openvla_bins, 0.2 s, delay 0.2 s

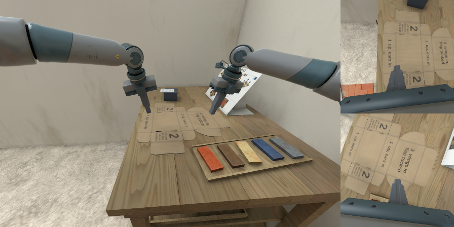R 208 -11 598, -20 77 60, 95 1 31, 0. L -108 -17 599, 11 70 71, 97 -24 9, 0. Base. Head -8 28. Camera 389, 0 -88 -48

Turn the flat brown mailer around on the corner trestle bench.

139 133 151 128 131 132 0 123 145 139 126 132 130 0 128 128 128 128 128
